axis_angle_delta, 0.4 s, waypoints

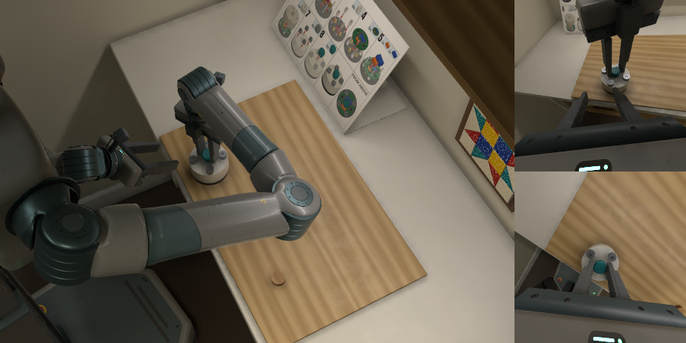R 473 -12 80, 0 0 -100, 30 -95 0, 31. L 377 32 104, 74 6 -67, 9 -100 0, 60. Base. Camera 34 -846 1534, 30 42 -86, 80 -61 -2

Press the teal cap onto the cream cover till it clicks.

right position: 0.1 0.0 0.2; rotation: -0.16 0.97 -0.21 0.2; gripper: 2.2
left position: 0.2 0.0 -0.1; rotation: 0.20 0.36 -0.91 0.3
base: 0.0 0.0 0.0
